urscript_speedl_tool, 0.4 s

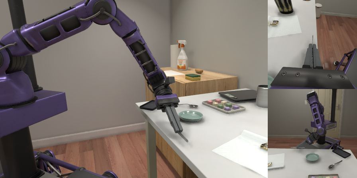R 133 286 598, 18 57 -80, -98 -1 -22, 2. Camera 1063, -1 23 97, 100 6 0

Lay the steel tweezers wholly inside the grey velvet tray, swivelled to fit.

speedl(in_tool([0.004, -0.015, -0.122, 0.51, 0.00, -0.35]), a=5)
rq_move(255)
